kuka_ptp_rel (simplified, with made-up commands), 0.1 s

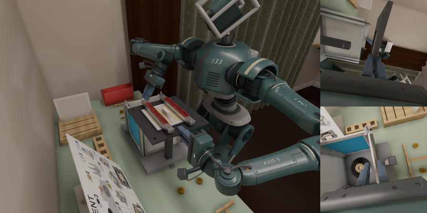R joints 96 38 -85 135 -111 96 -85, 393 -105 187, 51 0 -86, 0 -100 0, 20. L joints 84 77 -99 96 2 71 -16, 417 239 230, 0 -100 0, 0 0 100, 8. Torso joints 377. Base. Camera 697 615 626, -40 -74 -54, -88 47 0

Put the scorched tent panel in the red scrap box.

R: PTP_REL {A1 -0.74, A2 0.04, A3 -0.82, A4 0.13, A5 -1.30, A6 -0.42, A7 0.25}
L: GRIP(0.0)
